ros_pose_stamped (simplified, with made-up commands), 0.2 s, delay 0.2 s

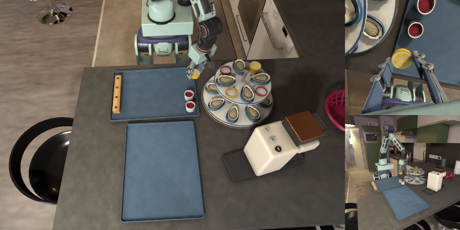R 399 144 130, -16 -12 -98, 55 -83 1, 48. Base. Camera 1168 11 973, -54 2 -84, 5 100 -1
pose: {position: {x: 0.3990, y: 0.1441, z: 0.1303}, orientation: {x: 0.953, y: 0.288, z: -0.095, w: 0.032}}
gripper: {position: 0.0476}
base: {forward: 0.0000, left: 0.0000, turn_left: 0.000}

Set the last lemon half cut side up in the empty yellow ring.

pose: {position: {x: 0.4551, y: 0.2070, z: 0.2039}, orientation: {x: 0.951, y: 0.291, z: -0.098, w: 0.031}}
gripper: {position: 0.0466}
base: {forward: 0.0001, left: 0.0000, turn_left: 0.000}
